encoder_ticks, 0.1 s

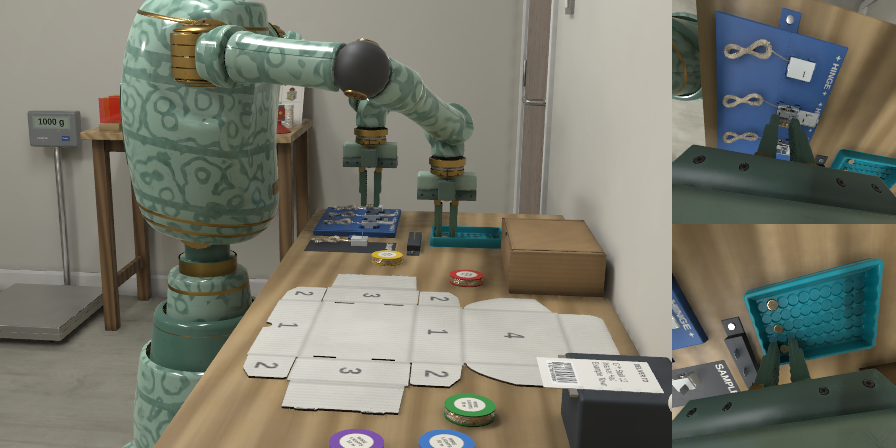R joints 98 24 -114 88 -112 77 -48, 510 -119 838, 0 0 -100, 100 1 0, 14. L joints 80 17 -91 115 107 -111 44, 351 12 874, 0 -1 -100, 100 1 0, 15. Torso joints 303. Base. Camera 517 -1730 1252, -13 96 -24, 99 13 0
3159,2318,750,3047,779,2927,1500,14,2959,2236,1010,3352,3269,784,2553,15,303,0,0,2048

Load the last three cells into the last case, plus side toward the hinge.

3157,2316,750,3043,779,2926,1500,9,2959,2236,1010,3352,3269,784,2553,10,303,0,0,2048
